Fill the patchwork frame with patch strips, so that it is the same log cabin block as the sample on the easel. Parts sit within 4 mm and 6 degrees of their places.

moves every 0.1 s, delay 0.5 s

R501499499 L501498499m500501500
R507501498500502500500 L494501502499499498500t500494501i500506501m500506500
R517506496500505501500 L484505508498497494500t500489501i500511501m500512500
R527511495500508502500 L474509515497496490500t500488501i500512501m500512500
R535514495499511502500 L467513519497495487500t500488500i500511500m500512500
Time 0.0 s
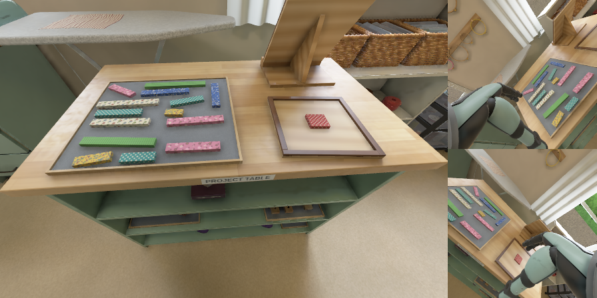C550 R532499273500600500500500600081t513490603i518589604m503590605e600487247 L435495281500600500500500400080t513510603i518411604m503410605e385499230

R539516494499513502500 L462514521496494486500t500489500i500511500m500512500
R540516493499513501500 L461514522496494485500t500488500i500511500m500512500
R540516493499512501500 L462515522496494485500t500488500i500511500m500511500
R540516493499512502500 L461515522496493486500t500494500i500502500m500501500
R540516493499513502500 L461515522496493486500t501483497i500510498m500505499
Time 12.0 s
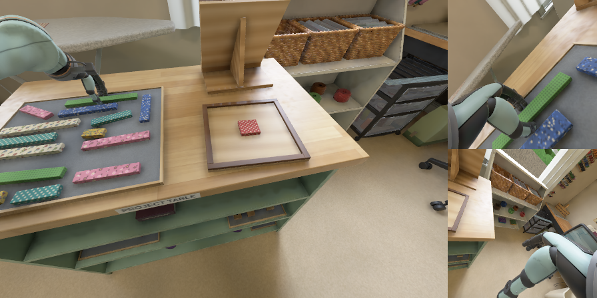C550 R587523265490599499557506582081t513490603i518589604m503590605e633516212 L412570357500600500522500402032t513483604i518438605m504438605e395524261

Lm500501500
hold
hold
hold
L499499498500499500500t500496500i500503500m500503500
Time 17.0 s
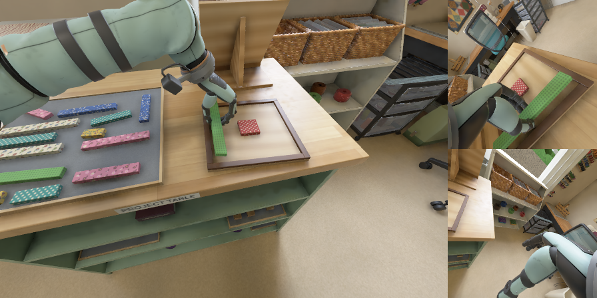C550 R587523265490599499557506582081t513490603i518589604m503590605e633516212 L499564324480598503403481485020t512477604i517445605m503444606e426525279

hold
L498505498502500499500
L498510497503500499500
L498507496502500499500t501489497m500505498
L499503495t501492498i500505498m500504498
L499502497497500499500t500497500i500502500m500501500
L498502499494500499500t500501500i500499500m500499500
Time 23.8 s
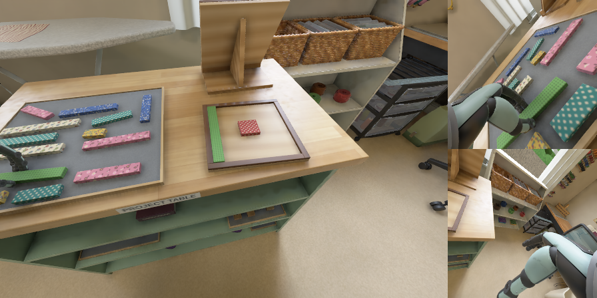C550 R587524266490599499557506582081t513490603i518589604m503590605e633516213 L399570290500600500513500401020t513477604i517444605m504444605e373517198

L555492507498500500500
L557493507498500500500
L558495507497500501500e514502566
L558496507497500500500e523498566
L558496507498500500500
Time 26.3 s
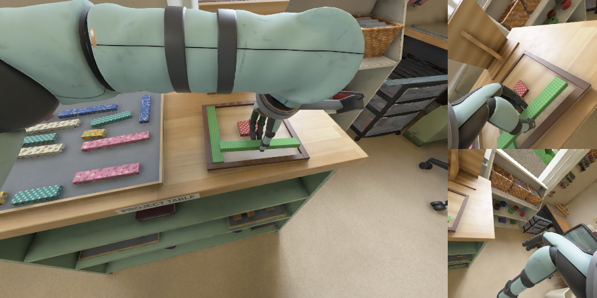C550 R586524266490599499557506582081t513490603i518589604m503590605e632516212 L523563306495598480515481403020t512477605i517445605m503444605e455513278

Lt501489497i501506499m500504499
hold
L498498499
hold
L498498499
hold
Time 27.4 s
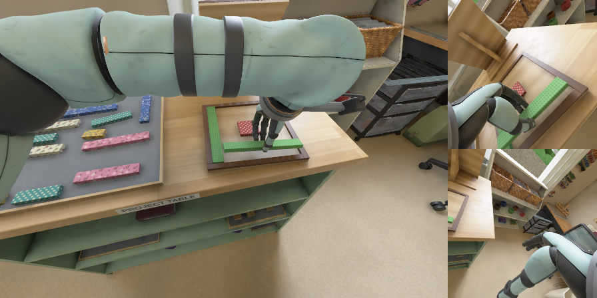C550 R586524266490599499557506582081t513490603i518589604m503590605e632516212 L524564306496598481515482403020t512477605i519444605m503444606e455514278

L500503499501500496500t500497500i500502500m500501500
L498503498501500493500t500501500i500499500m500499500
L498501498500500495500t500501500m500499500
L499499498500500498500t500502500i500498500m500498500
L500498496t500502500i500497500m500497500
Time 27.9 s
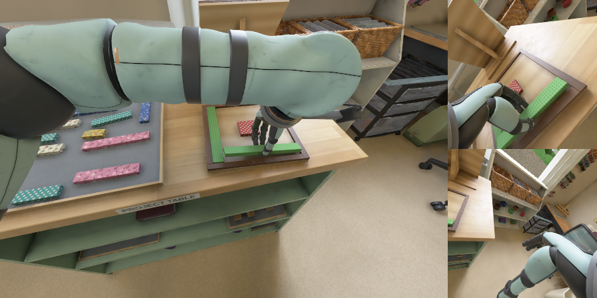C550 R586524266490599499557506582081t513490603i518589604m503590605e632516212 L525567306495598480516481403020t512477605i519444605m503444606e456515278

L500498494t500504500i500496500m500496500
L499498496
L499497500
hold
Lm500501500
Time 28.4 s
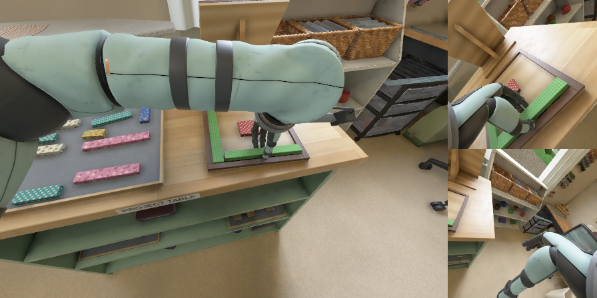C550 R586524266490599499557506582081t513490603i518589604m503590605e632516212 L525569305502598481515481403024t512479605i518443606m503442606e453517279

Lt501500500i499500500
hold
L499497499
L499490499
L497483499
L489483500
L478486502501500500500
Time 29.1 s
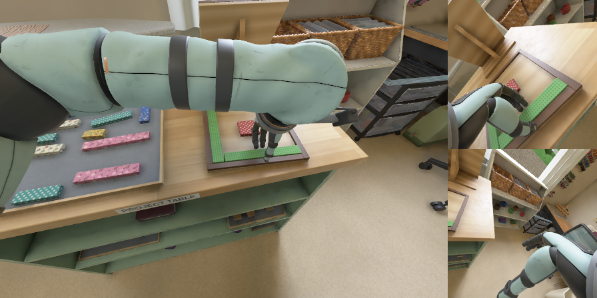C550 R586524266490599499557506582081t513490603i518589604m503590605e632516212 L525568305502598481515481403031t512483605i518439606m503439606e453517279

L465488504502499500500
L454490505502499500500
L449492506502499500500e455503497
L447493507502499501500e454505494
L446494507501499501500e454507491
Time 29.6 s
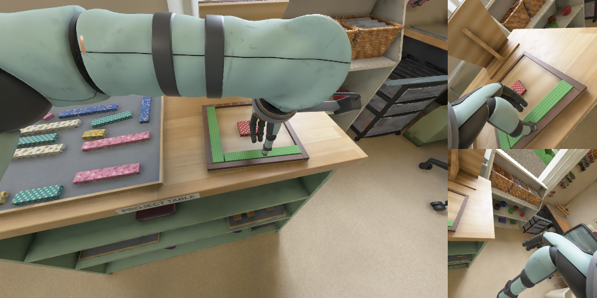C550 R586524266490599499557506582081t513490603i518589604m503590605e632516212 L522563305502598481515481403031t513483605i518439606m503439606e451514278

L446495506501499501500
L445497507502499501500
L445497508502499501500
L445498507501499501500
L446498507501499501500
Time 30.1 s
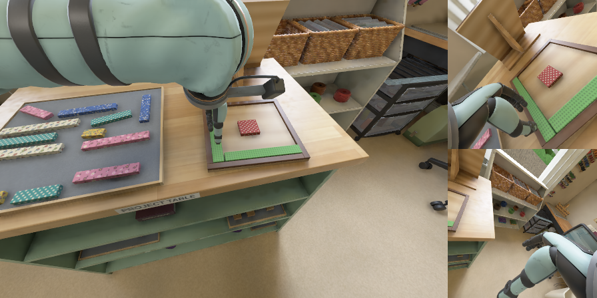C550 R586524265490599499557506582081t513490603i518589604m503590605e632516212 L497558309502599486517486402031t513483605i518439606m503439606e428512276

L446499507502499501500
L447499508502499501500
L447499508502499501500
L447499507502498501500
L447499507502498500500
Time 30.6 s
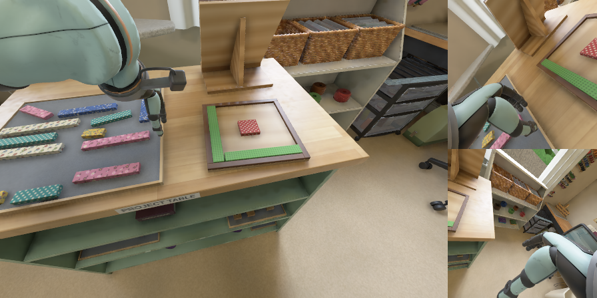C550 R587523265490599499557506582081t513490603i518589604m503590605e633516212 L467557313502599489518489402031t513483605i518439606m503439606e403516266

L447500508502499500500
L447500507502499501500
L447501507502499501500
L447501507503499501500
L447502506503499501500
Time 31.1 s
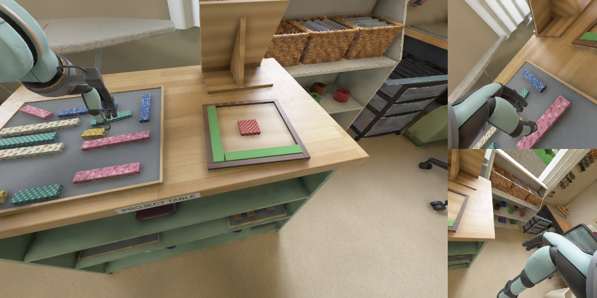C550 R587523265490599499557506582081t513490603i518589604m503590605e633516212 L437557318501600493521493402031t513483605i518439606m503439606e386520251

L451502505502499501500
L457503504502499501500
L465504504
L473504503502499500500
L482503501
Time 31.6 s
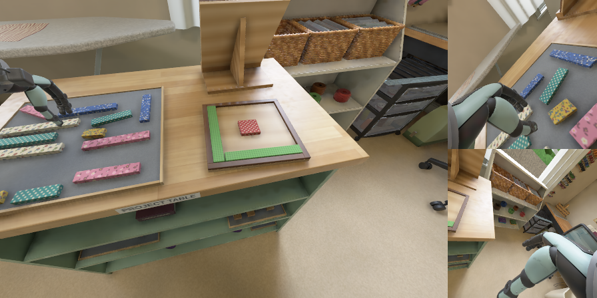C550 R587523265490599499557506582081t513490603i518589604m503590605e633516212 L408559323501600497522497403031t513483605i518439606m503439606e378522237

L490502500
L495501500
hold
hold
hold
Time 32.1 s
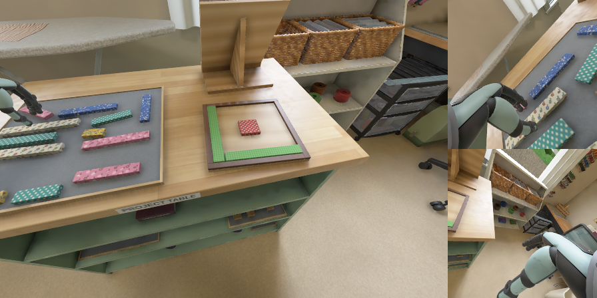C550 R587523265490599499557506582081t513490603i518589604m503590605e633516212 L388562326501600500524500403031t513483605i518439606m503439606e375522231

hold
hold
L502498499
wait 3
L501505499t500498500i500501500m500501500
L501513499
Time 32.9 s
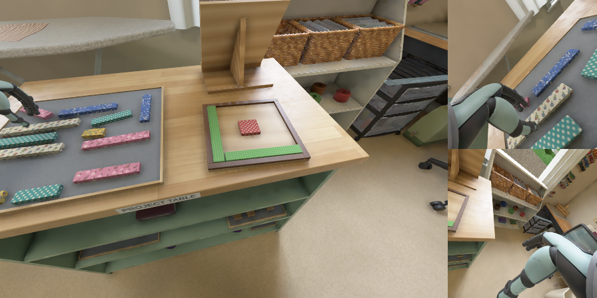C550 R587523265490599499557506582081t513490603i518589604m503590605e633516212 L386563326500600500524500403031t513483605i518439606m503439606e375523230

L500514499
L500510499t500496500i500504500m500504500
L501505499t500494500i500506500m500506500
L500502499t500494500i500506500m500507500
L500500499t500497499i500506499m500502499
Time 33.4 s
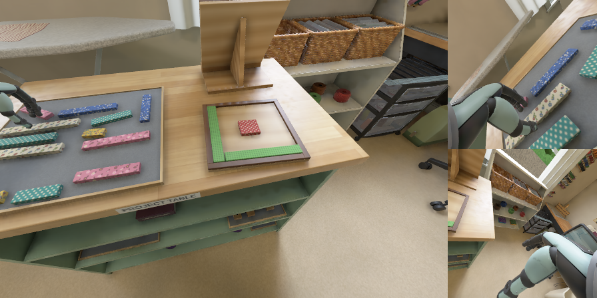C550 R587523265490599499557506582081t513490603i518589604m503590605e633516212 L386565326500600500524500403030t513482605i518439606m503440606e375523231

Lt500496499i500503499m500503499
Lt500491497i500505498m500504498
Lt501487496i500507498m500505498
L500497499
L500488499
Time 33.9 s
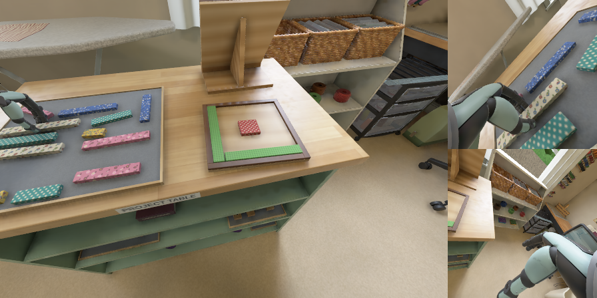C550 R587523265490599499557506582081t513490603i518589604m503590605e633516212 L386569326500600500524500403021t513478605i518444606m503444606e375524231

L502478499500501501500
L511479499500504501500
L522484499501507500500
L535489500501511500500
L545490501502514501500e505498512
L551492501502516501500
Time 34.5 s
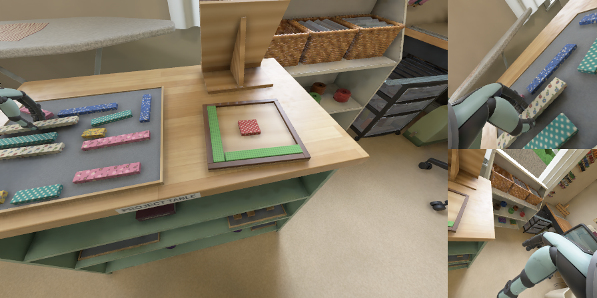C550 R587523265490599499557506582081t513490603i518589604m503590605e633516212 L386566326500600500523500403020t513477604i518445605m503445606e375523230

L553493500502517500500
L554495500502517500500
L554495501502517500500
L554496502502517500500
L554496501502517499500
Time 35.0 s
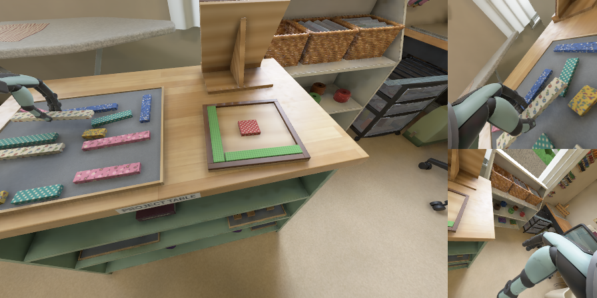C550 R587524266490599499557506582081t513490603i518589604m503590605e633516212 L404560327499600502504502400020t513477604i518445605m503445606e376523233

L553497501502517499500
L553497501502517499500
L554497502502517499500e521505529
L553498502502517499500
L553499502503517499500
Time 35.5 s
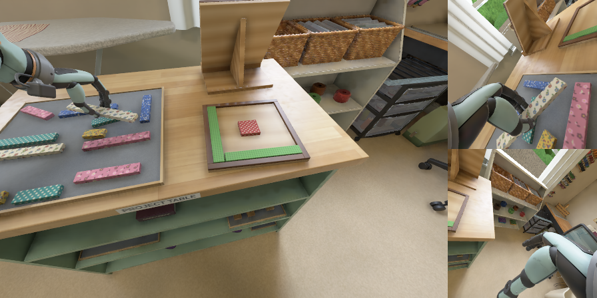C550 R587524266490599499557506582081t513490603i518589604m503590605e633516212 L434558328499600506472506404020t513477604i518445605m503445606e380524244

L553499502503517499500
L553499501502517499500
L553500501502516499500
L553500502502516498500
L552500502502517498500
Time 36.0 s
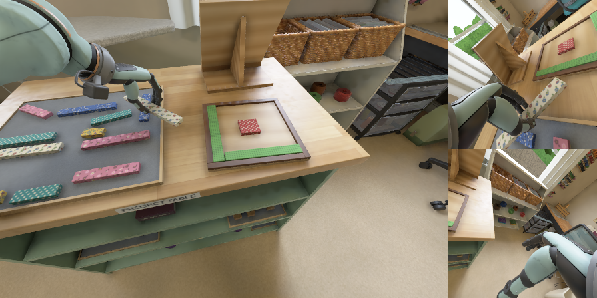C550 R587523265490599499557506582081t513490603i518589604m503590605e633516212 L463557329502600509442509419020t513477604i518445605m503445606e391527258

L552501501503517498500
L552502501503516498500
L552503501502516498500
L552503501502517498500
L547504500502515498500e547508507
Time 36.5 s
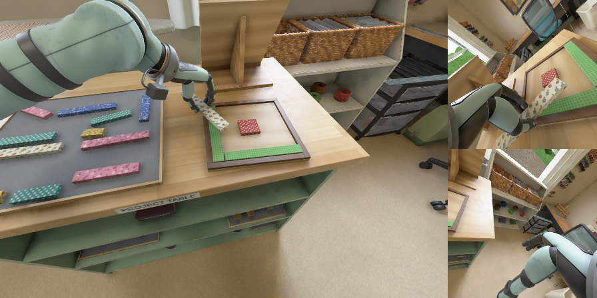C550 R587523265490599499557506582081t513490603i518589604m503590605e633516212 L494557331507599511420512442020t513477604i518445605m503445606e408531273

L542504500502513498500e544506504
L534503500501511498500e540506501
L526505500501509498500
L517503500501506499500
L509503499501503499500
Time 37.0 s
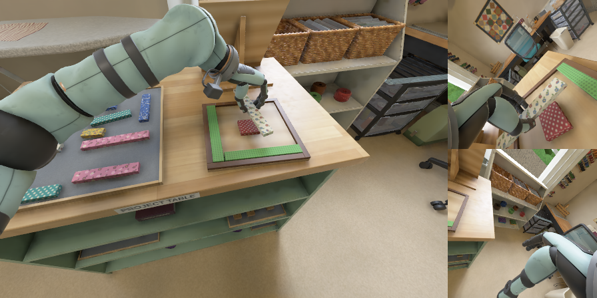C550 R587523265490599499557506582081t513490603i518589604m503590605e632516212 L523560331513599510406516471020t513477604i518445605m503445606e433537282

L504500499
Lt500489497i499508497m501505498
hold
hold
hold
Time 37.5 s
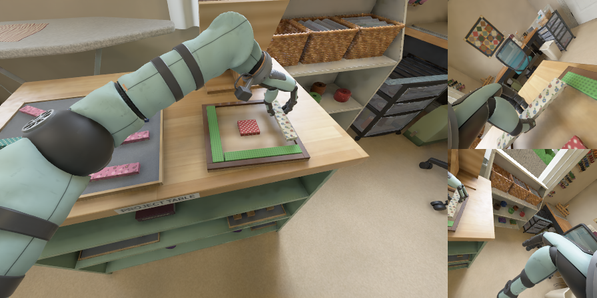C550 R586524265490599499557506582081t513490603i518589604m503590605e632516212 L539563332517598509402518488020t513477604i518445605m503445606e452539282

hold
L497499498
hold
hold
L499498499
